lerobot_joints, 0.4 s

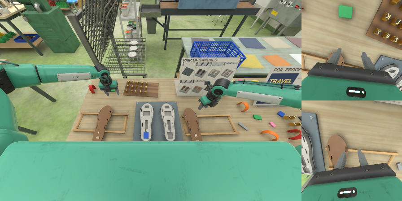R joints 86 68 -114 117 75 -66 35, 464 -357 900, 0 1 -100, 30 -96 -1, 38. L joints 89 47 -115 98 -94 64 -122, 581 282 898, -1 0 -100, 11 -99 0, 66. Torso joints 726. Base. Head 0 57. Camera 128 -2 1503, 54 0 -84, 0 -100 0
{"right_j1.pos": 86.2, "right_j2.pos": 67.6, "right_j3.pos": -114.3, "right_j4.pos": 116.7, "right_j5.pos": 75.4, "right_j6.pos": -65.8, "right_j7.pos": 35.3, "right_grip.pos": 34, "left_j1.pos": 88.7, "left_j2.pos": 47.2, "left_j3.pos": -115.1, "left_j4.pos": 97.6, "left_j5.pos": -94.5, "left_j6.pos": 64.4, "left_j7.pos": -122.4, "left_grip.pos": 60, "t1.pos": 725.6, "forward.pos": 0.0, "left.pos": 0.0, "turn_left.pos": 0.0, "pan.pos": 0.0, "tilt.pos": 56.8}

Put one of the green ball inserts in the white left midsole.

{"right_j1.pos": 86.4, "right_j2.pos": 68.2, "right_j3.pos": -114.4, "right_j4.pos": 117.6, "right_j5.pos": 74.9, "right_j6.pos": -65.9, "right_j7.pos": 35.7, "right_grip.pos": 34, "left_j1.pos": 89.0, "left_j2.pos": 47.8, "left_j3.pos": -115.2, "left_j4.pos": 98.8, "left_j5.pos": -95.0, "left_j6.pos": 64.5, "left_j7.pos": -121.7, "left_grip.pos": 60, "t1.pos": 725.6, "forward.pos": 59.0, "left.pos": -0.1, "turn_left.pos": 0.2, "pan.pos": 0.0, "tilt.pos": 56.8}
